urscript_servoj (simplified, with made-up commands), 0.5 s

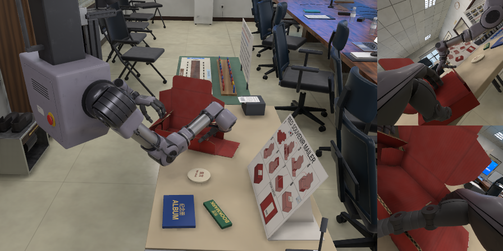R joints 34 -8 74 24 -77 -36, 638 -100 810, 1 15 -99, 74 67 11, 96, tips 95 -25 79, 25 100 125, 5 154 102, -20 144 97, -44 122 85. L joints 8 24 112 82 -72 -50, 494 177 877, 22 -50 -84, -36 76 -55, 53, tips 15 -13 125, 23 -80 126, 5 -81 125, -14 -81 122, -35 -82 109. Torso joints 396. Base. Camera -440 -1055 1664, 60 64 -47, 73 -68 1
right: servoj([0.5914, -0.1436, 1.2963, 0.4194, -1.3497, -0.6347])
right: rq_move(0)
right: set_thumb([0.095, -0.025, 0.079])
right: set_index([0.025, 0.100, 0.125])
right: set_middle([0.005, 0.154, 0.102])
right: set_ring([-0.020, 0.144, 0.097])
right: set_little([-0.044, 0.122, 0.085])
left: servoj([0.1353, 0.4171, 1.9480, 1.4274, -1.2502, -0.8734])
left: rq_move(114)
left: set_thumb([0.015, -0.013, 0.125])
left: set_index([0.023, -0.080, 0.126])
left: set_middle([0.005, -0.081, 0.125])
left: set_ring([-0.014, -0.081, 0.122])
left: set_little([-0.035, -0.082, 0.109])
set_torso([0.396])
set_base([0.000, 0.000, 0.0000])

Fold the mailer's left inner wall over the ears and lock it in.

right: servoj([0.5833, -0.1453, 1.2997, 0.4135, -1.3427, -0.6390])
right: set_thumb([0.094, -0.025, 0.082])
right: set_index([0.026, 0.100, 0.125])
right: set_middle([0.005, 0.151, 0.104])
right: set_little([-0.045, 0.122, 0.085])
left: servoj([0.1846, 0.2345, 1.8916, 1.2198, -1.3619, -0.8893])
left: rq_move(113)
left: set_index([0.024, -0.081, 0.126])
set_base([0.000, 0.000, -0.0002])
